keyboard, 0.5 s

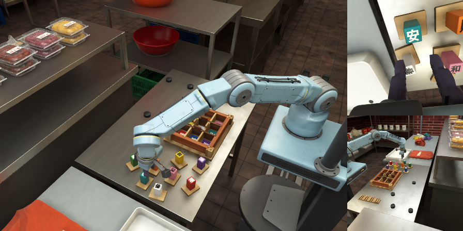R -77 833 627, -4 100 3, 48 0 88, 33. Camera 938, 2 66 75, 100 -3 0

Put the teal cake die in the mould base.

> a20 f38 w13 e1
